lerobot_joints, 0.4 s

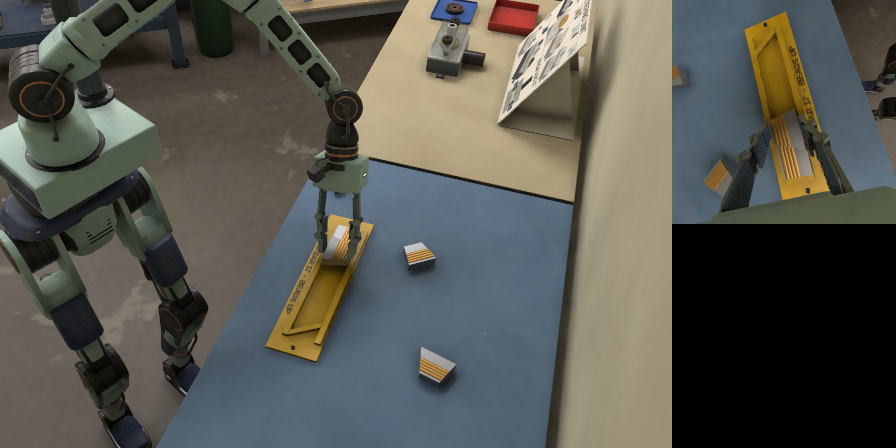R joints -61 53 -27 91 -4 41 115, 503 273 912, 24 -32 -91, -92 -39 -11, 49. Torso joints 436. Camera 1077 -382 1852, -47 53 -71, 74 67 1
{"j1.pos": -60.7, "j2.pos": 53.0, "j3.pos": -26.8, "j4.pos": 91.5, "j5.pos": -4.0, "j6.pos": 41.4, "j7.pos": 114.7, "grip.pos": 36, "t1.pos": 436.3}

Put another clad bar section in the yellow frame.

{"j1.pos": -59.3, "j2.pos": 54.3, "j3.pos": -25.5, "j4.pos": 89.2, "j5.pos": -3.4, "j6.pos": 43.8, "j7.pos": 113.4, "grip.pos": 28, "t1.pos": 436.5}
